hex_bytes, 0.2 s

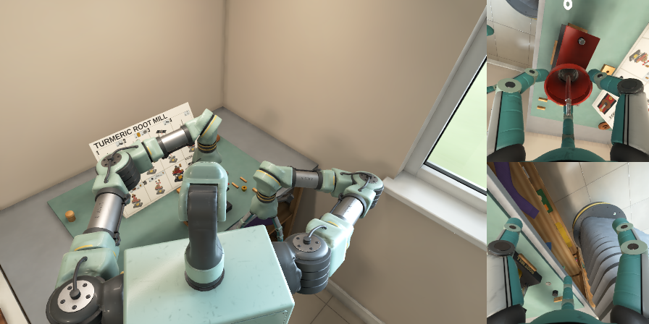R 116 883 667, -1 100 0, -17 0 -99, 142, tips 0 -82 147, 70 40 147, -70 41 147. L -72 794 782, 0 100 0, -100 0 -6, 69, tips 0 43 146, 37 -20 146, -37 -21 147. Base. Camera 986, 4 67 75, 100 -6 0

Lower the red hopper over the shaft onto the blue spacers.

80080080080080080000080084D8007D07E580182E7E78008047FE8068008008009E680083E81083F7D08197BF7D7819800800800
